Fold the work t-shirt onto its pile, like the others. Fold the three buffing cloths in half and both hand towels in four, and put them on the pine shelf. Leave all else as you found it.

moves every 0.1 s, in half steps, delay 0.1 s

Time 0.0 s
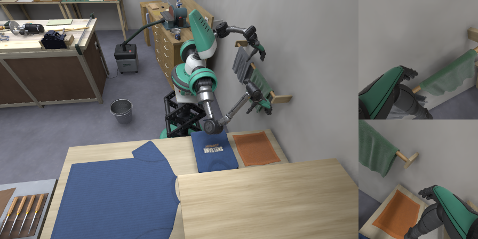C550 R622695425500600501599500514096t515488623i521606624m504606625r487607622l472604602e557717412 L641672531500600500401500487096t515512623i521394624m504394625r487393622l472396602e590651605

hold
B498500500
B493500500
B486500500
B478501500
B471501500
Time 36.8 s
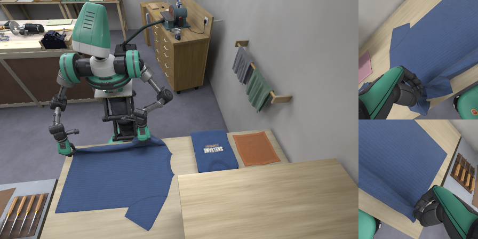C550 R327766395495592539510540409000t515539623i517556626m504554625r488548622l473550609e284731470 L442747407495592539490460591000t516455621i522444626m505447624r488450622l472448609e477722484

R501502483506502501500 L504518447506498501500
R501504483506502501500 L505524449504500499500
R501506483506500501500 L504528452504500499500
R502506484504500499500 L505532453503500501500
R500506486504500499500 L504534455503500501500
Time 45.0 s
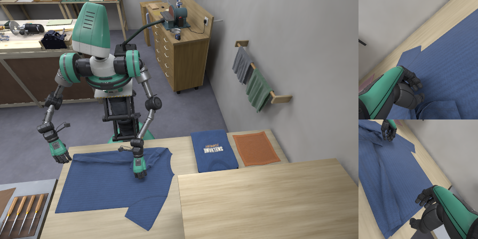C550 R329755379500600500557500418040t515520625i521574626m504574625r487575622l472576609e277726471 L438775358500600495489505599012t515467624i521440625m504440625r487440622l472437609e457725467

L500498460490500499500
L500494464487500499500
L502480477484498498500
L501464490482498498500
L501456497484500498500
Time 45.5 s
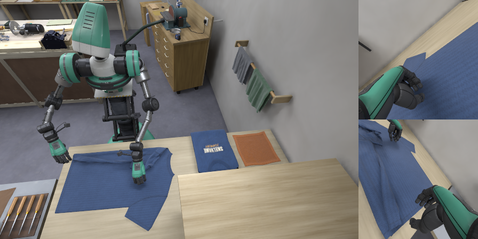C550 R329755378500600500557500418040t515520625i521574626m504574625r487575622l472576609e277726471 L438773348501599485488515598012t515467624i521440625m504439625r487440622l472437609e453722462

L502456499487500499500e522500512
L500466500490500499500
L500476500493500500500
L500488500
hold
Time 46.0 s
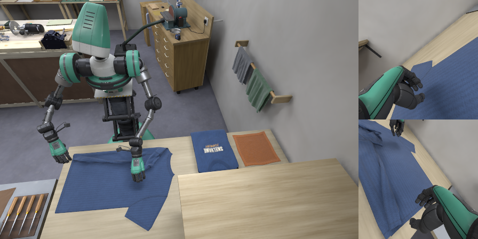C550 R329755379500600500557500418040t515520625i521574626m504574625r487575622l472576609e277726471 L439763347503597475488525596012t515467624i521440625m504439625r487440622l472437609e457723465

hold
hold
L498498501
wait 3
L497500509502500499500
L495500522506500498500
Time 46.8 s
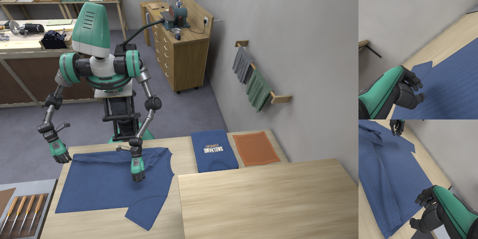C550 R329755379500600500557500418040t515520625i521574626m504574625r487575622l472576609e277726471 L438763347502597475488525596012t515467624i521440625m504439625r487440622l472437609e457723465

L493498536510500501500
L492498546514502503500
L491500549516502502500
L492500550516500502500
L492500550517500501500
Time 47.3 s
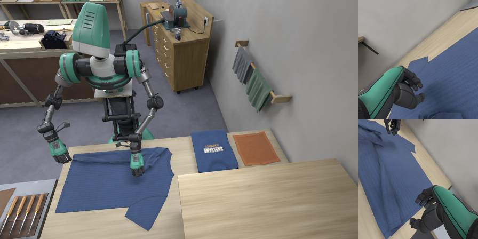C550 R329755379500600500557500418040t515520625i521574626m504574625r487575622l472576609e277726471 L436763358502599484489516598012t515467624i521440625m504439625r487440622l472437609e461725470

L494500549520500501500
L494500549523500502500
L493502548521500503500
L495516544
L498530537
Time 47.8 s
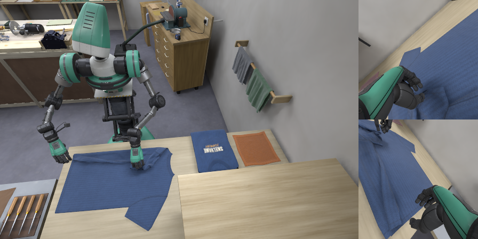C550 R329755379500600500557500418040t515520625i521574626m504574625r487575622l472576609e277726471 L434763372500600502489498599012t515467624i521440625m504439625r487440622l472437609e464726474

L501540528497502499500
L505544518494502499500
L516538499
L529524479497500499500
L536512467
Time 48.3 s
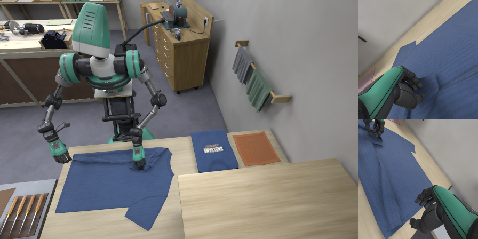C550 R329755379500600500557500418040t515520625i521574626m504574625r487575622l472576609e277726471 L436773378500600501489499599012t515467624i521440625m504439625r487440622l472437609e465729481

L537506466
L536502464496498501500
L538500463
L538500463494500499500
L535498463493500500500
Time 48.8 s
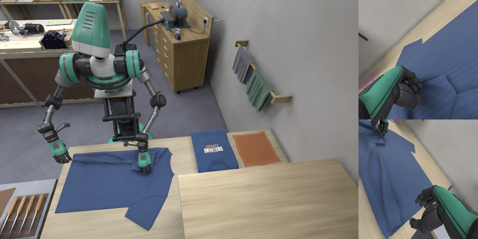C550 R329755379500600500557500418040t515520625i521574626m504574625r487575622l472576609e277726471 L446776368500600498489502599012t515467624i521440625m504439625r487440622l472437609e465727476

L534500461492500498500
L534500461492500498500
L535500463490500499500
L534498464487500499500
L524496467487506499500
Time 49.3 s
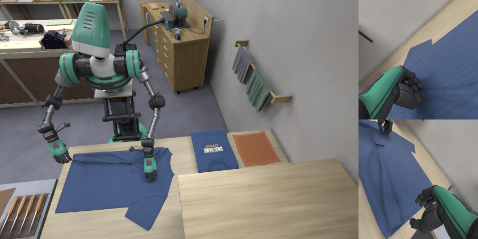C550 R329755379500600500557500418040t515520625i521574626m504574625r487575622l472576609e277726471 L455776357501600491489509599012t515467624i521440625m504439625r487440622l472437609e463723470

L516488470487512499500
L508472480490518499500
L504456488493522500500
L501448494496522501500
L502448499497520499500
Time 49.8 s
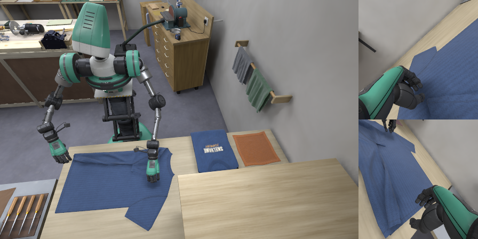C550 R329755378500600500557500418040t515520625i521574626m504574625r487575622l472576609e277726471 L459770350500598482502518598012t515467624i521440625m504439625r487440622l472437609e465719467

L500458500497514499500
L500470500498510501500
hold
L500494500
hold
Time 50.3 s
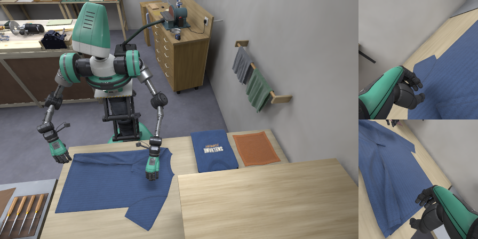C550 R329755379500600500557500418040t515520625i521574626m504574625r487575622l472576609e277726471 L459761350497598480514520597012t515467624i521440625m504439625r487440622l472437609e468716467

hold
B501500499
B506500499
B512500500
B518500500
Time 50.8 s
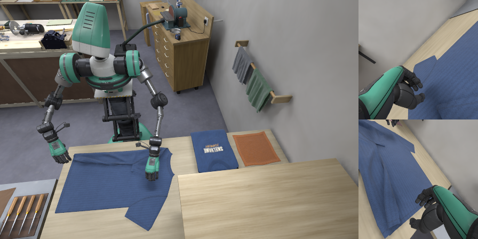C550 R328754378500600499557499418040t515520625i521574626m504574625r487575622l472576609e277726470 L459760348497598480514520597012t515467624i521440625m504439625r487440622l472437609e468716465

B524500500
B529500500
B532500500
B535500500
B537500499
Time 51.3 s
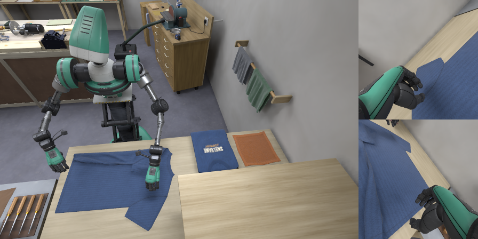C550 R330755362500600500557500418040t515520625i521574626m504574625r487575622l472576609e279726456 L461761333497598480514520597012t515467624i521440625m504439625r487440622l472437609e470716452

B538500499
B538500500
B537500500
B535500500
B532500500
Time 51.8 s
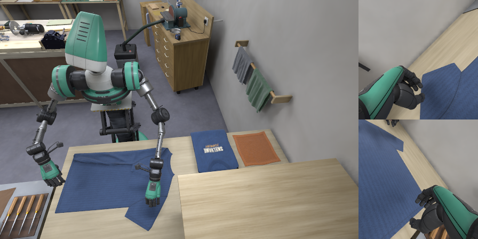C550 R333755342500600500557500418040t515520625i521574626m504574625r487575622l472576609e282726436 L464761313497598480514520597012t515467624i521440625m504439625r487440622l472437609e473716432

B527500499
B522500499
B516500500
B510500500
hold
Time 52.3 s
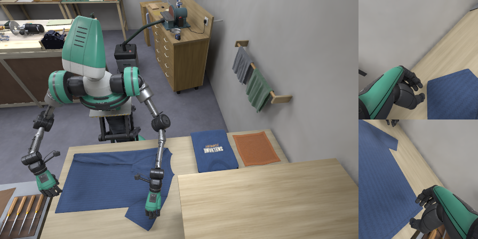C550 R334755330500600500557500418040t515520625i521574626m504574625r487575622l472576609e283726423 L465761300497598480514520597012t515467624i521440625m504439625r487440622l472437609e474716418

hold
hold
R500506500 L500506500e497510499
R500524500e488512496 L500526500e492534498
R500540500e481522496 L500544500e490556499
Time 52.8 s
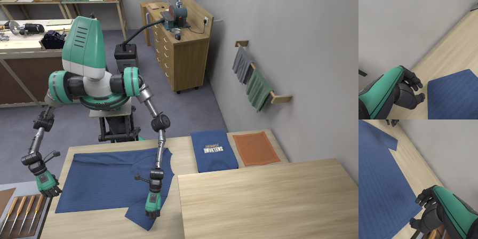C550 R334756330500600499557500418040t515520625i521574626m504574625r487575622l472576609e284727422 L465762300497598480514520597012t515467624i521440625m504439625r487440622l472437609e474717417

R500544500e481530493 L500544500e492562498
R500536500e483530492 L500534500e496558498
R500518500e485516491 L500516500e496542498
R500502500e489500495 L500502500e496518498
L500494500e496500498
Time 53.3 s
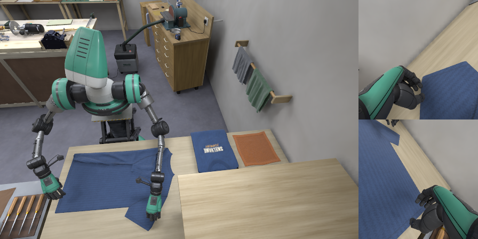C550 R334765329500600500557500418040t515520625i521574626m504574625r487575622l472576609e279733420 L465771300497598480514520597012t515467624i521440625m504439625r487440622l472437609e472732417

hold
hold
hold
R501502494500492500500 L499502498502498499500t500501500i500499500m500499500r500499500l500499500
R502504489500484500500 L497500495503496501500t500502500i500497500m500498500r500497500l500497500
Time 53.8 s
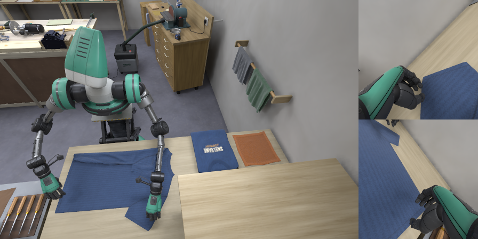C550 R334765329500600500558500418040t515520625i521574626m504574625r487575622l472576609e278732420 L465771300497598480514520597012t515467624i521440625m504439625r487440622l472437609e472732417

R502504482500476500500 L496500493504494499500
R503508479500468500500 L495502492507492500500t500503500i500497500m500497500r500497500l500497500
R504510476500464500500 L493500490507492500500r500498500
R502510475502464499500 L493500490507492500500t500503500i500497500m500497500r500497500l500498500
R504508476502466499500 L493500490506492498500l501498500
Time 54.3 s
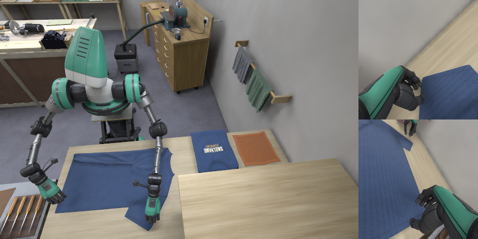C550 R335767324500600500578500437040t515520625i521574626m504574625r487575622l472576609e281731414 L464771298498599486508514599019t515470624i521436625m504436625r487436622l472434609e469730413

R504506476500466500500i500499500m500499500r500499500 L493502490506490498500t500503500i500497500m500497500r500497500l501497500
R505508475500464500500 L495502492506490501500t500503500l500497500
R504508473500464500500 L495502492506492501500t500503500i500498500m500497500r500497500l500497500
R504508476500466500500 L493502490506492498500t500503500i500498500
R504508476500466500500t500501500 L493500490506492498500t500503500i500497500m500497500r500497500l500497500
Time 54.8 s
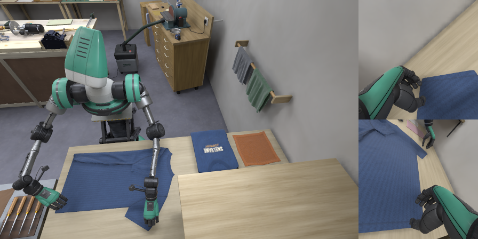C550 R336769317500600500594500466039t515519625i521573626m504574625r488574622l472576609e288729403 L462772296499600491500509600027t515474624i521432625m504432625r487431622l473429609e466728409

R504508476500464500500 L492502491507492500500i500497500
R505508475498464501500 L493500490507492500500t500503500i500497500m500497500r500497500l500497500
R504508473498466501500 L495502492507490500500i500497500
R504508476500468500500 L495500492506492501500t500503500m500497500r500497500l500497500
R504506481500472500500 L496500493504494499500l500498500
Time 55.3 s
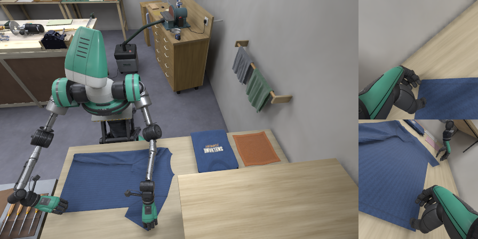C550 R337772310500600500600500499038t515520625i521573626m504574625r487574622l472576609e300722390 L460772293500600498491502600035t515478624i521428625m504428625r487428622l473426609e461724403

R503502486500480500500 L497500495503494498500i500499500m500499500
R501500494500490500500
L499498498500500500500
L498500501
hold
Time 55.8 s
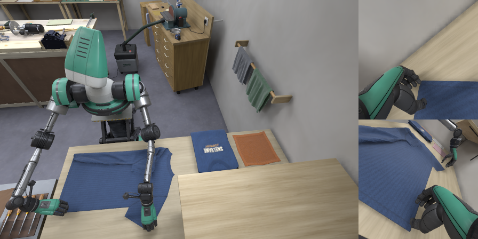C550 R338772308500600500599500511038t515520625i521573626m504574625r488574622l472576609e308716383 L460772292500600500488500599038t515480624i521427625m504427625r487426622l472424609e459721401

R498504501 L500502500
R497518499498500501500 L494516499
R497530499 L487528499
R497522499 L490522499
hold
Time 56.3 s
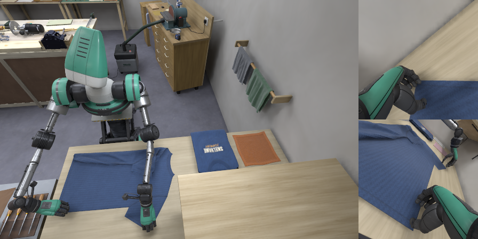C550 R337777308500600500599500511038t515520625i521573626m504574625r488574622l472576609e309716383 L458776292500600500489500599038t515480624i521427625m504427625r487426622l472424609e458722401

hold
R501498502
hold
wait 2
R502500499
hold
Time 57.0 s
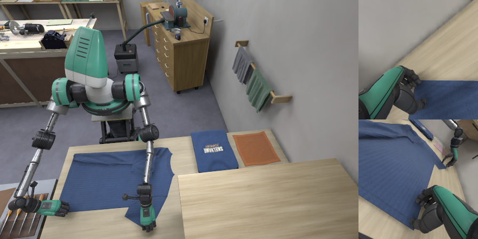C550 R337777308500600500599500511038t515520625i521573626m504574625r488574622l472576609e309716383 L458777292500600500489500599038t515480624i521427625m504427625r487426622l472424609e457722401

hold
hold
L502500499
R500502500 L502504499
R500506500 L500506500
R500506500 L499506503
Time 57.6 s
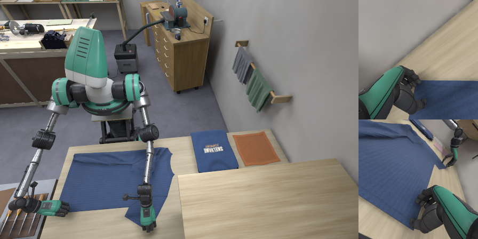C550 R338777307500600500599500511038t515520625i521573626m504574625r488574622l472576609e309716382 L458777292500600500489500599038t515480624i521427625m504427625r487426622l472424609e457721400

R500506500 L499506503
R500506500 L500506500
R498506501 L499506498
L499506498
L500506500
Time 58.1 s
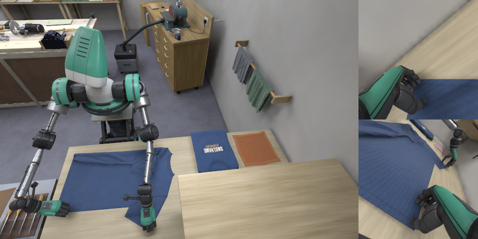C550 R338778307500600499599500511038t515520625i521573625m504573625r488574622l472576609e310716382 L458779292500600500489500599038t515480624i521427625m504427625r487426622l472424609e457722400

R500508500 L500508500
Ri500501500
Rt500500499
L500508500
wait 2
Rt500501500i500499500m500498500r500497500l500498500 Lt501498500i500501500m500502500r500503500l500502500
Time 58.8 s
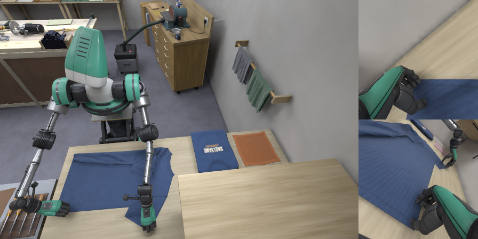C550 R338778307500600499599500511039t515520624i521573625m504573625r487574622l472576609e310716382 L458779292500600500489500599038t514480624i521427625m504427625r487426622l472424609e457721400

R500506500t501503500m500499500r500494500l500494500 L499508503t501496500m500501500r500506500l500505500
R503506501t501514498i500493499m500496499 L501510504t501486498i500506499m500503499l500505500
R504506499t502525494i500488497m501494498r500496500l501495500 L501510504t503476494i500512498m500506499l500504500
R504508499t502527492i500485497m501492498r500497500l501497500 L499508506t503472491i499515497m500508498r500502500l500503500
R504506499t502520493i500487497m500492498r500496500l500496500 L499508506t502478492i499512497m500508498r500503500l500504500
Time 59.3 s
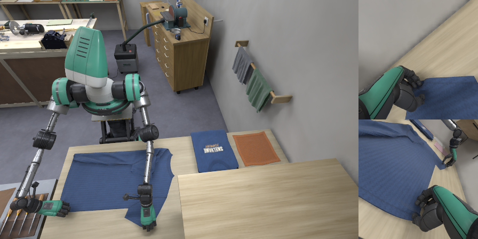C550 R339778308500600500599500511014t516537620i521564623m504568624r488568622l472570609e310716382 L458779293500600500489500599015t516463621i521435624m504432624r487432622l472430609e457722401

R504504502t501511496i499490498m500493499r500495500l500495500 L502506506t501488496i500509498m500507499r500505500l500505500
R504504502i499492498m500494500r500495500l500494500 L503506508i500508498r500505500l500505500
R503506501t501508498i499491498m500495500r500495500l500495500 L501506509t501492497i500509498m500504500r500505500l500505500
R506508501t501509497i500490497m500496500r500496500l500496500 L500508507t501491496i499511497m501504499r500505500l500504500
R507508500t501511496i500489497m500496499r500496500l500496500 L502510506t501490496m501504499l500503500
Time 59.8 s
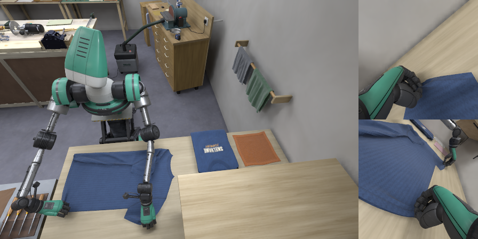C550 R340778308500600499599500511000t517546619i520559624m504559623r488561622l472562609e311716382 L458779294500600499489501599000t517453618i521440624m504440623r487438622l472437609e458724403

R506508501t501512495i500488496m500496499r500497500 L502510506t501489495i500512496m500504499r500503500l500503500
R506508501m500495499r500497500l500497500 L501510509t501488495m500504499
R506508501t502514495i499487496r500497500 L501510509t501488495i500513496m500504499r500502500l500502500
R507508500t502514494m500495498l500498500 L500510507i499514496
R506508501t502515493i499486495m500495498r500498500l500498500 L502512506t501487494m500504499r500502500l500501500
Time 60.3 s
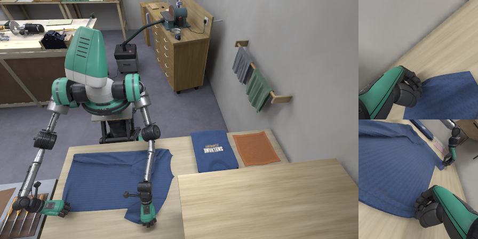C550 R341778308500600499599500511000t516546620i521558624m504556624r488556622l472558609e311717383 L457779295500600499489501599000t517453619i521439624m504442623r487443622l472441609e459726404

Rt502516493i500485495m500494498r500498500l500497500 L502512503i499515495m500505499l500502500
L502512503t501486494m500505499r500502500
Rm501494498r500498500 Lt501485493i499516494
Rt502518492i498485494m501493498r500498500l500498500 Lm500505498r500502500l501501500
Rm501493497r500498500 Ll501501500
Ri498484494
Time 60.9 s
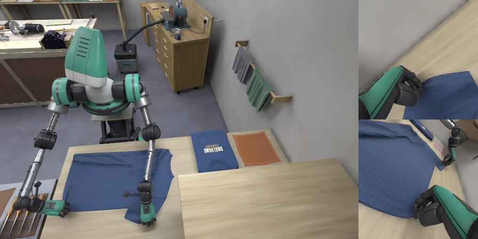C550 R342778308500600499599500511000t516546621i521556625m504555625r487552622l472554609e311717383 L457779296500600499489501599000t517453620i521440625m504444624r487446622l472443609e459726405

Rt503519491m500493497r500498500l501498500 Lt501485493m501505498
L502510503l500501500
R500506500498500501500 L502502506i500517494
R499498503496500501500i499483493m501492496l500499500 L502488511500500500500
R499490506493500500500t503520490r500499500 L499470517497500499500t501484492m500506498r500501500
R499480510492500498500 L498452523494500499500
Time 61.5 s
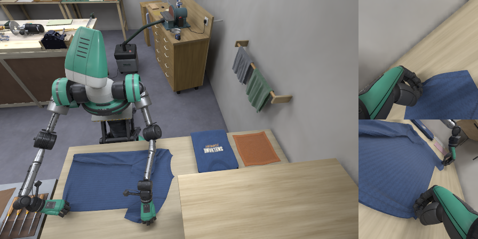C550 R342777308500600497599501511000t516548621i523555625m504553625r487550622l473551609e309719384 L457777297500600498489502599000t518453620i522440625m504445624r487446622l473445609e461728406

R498474516490500499500t502517491l500499500 L497446528494500499500i498518494l500501500
R499474517490498499500r500499500 L496446531494500499500r500501500
R498478516489500498500t503514493 L498450533494500499500i498518493m500504498
R498488508492500498500m500495498 L498470523t501482491i498519493r500501500l500501500
Rr500502500l500503500 L498490508
